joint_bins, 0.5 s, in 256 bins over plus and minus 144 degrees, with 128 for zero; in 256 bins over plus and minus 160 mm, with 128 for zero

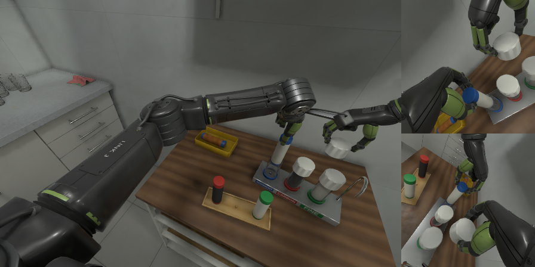R joints 87 45 -71 64 108 -80 -50, 583 -264 253, 0 -1 -100, 36 93 -1, 51, tips 15 14 124, 23 79 126, 6 80 125, -10 43 56, -22 41 51. L joints 88 0 -79 70 55 -76 51, 576 -113 236, 1 1 -100, -95 33 0, 29, tips 15 -24 124, 24 -69 125, 6 -68 125, -10 -43 56, -22 -41 51. Torso joints 396. Base. Head 19 41. Camera 104 25 612, 71 24 -66, 32 -95 0

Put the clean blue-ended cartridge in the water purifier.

129 128 128 128 128 127 128 96 128 128 128 128 128 128 128 128 128 128 128 128 128 128 128 124 129 125 128 124 132 130 38 128 128 128 128 128 128 128 128 128 128 128 128 128 128 128 122 128 128 128 128 128
